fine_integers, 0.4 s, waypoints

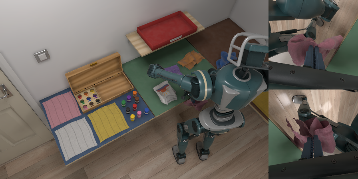R 204 20 58, -46 31 -83, -87 -32 37, 4. L 173 103 55, -27 -34 -90, 87 31 -38, 2. Base. Camera -598 735 1570, 53 -10 -84, -17 -99 2
20357,1975,5764,23593,-18026,-9035,406,17314,10329,5503,-16896,-25165,6951,236,0,0,0

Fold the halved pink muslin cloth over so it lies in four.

21133,2349,5480,23654,-17938,-8842,610,18061,10601,5212,-16884,-25308,7050,562,-7,8,1
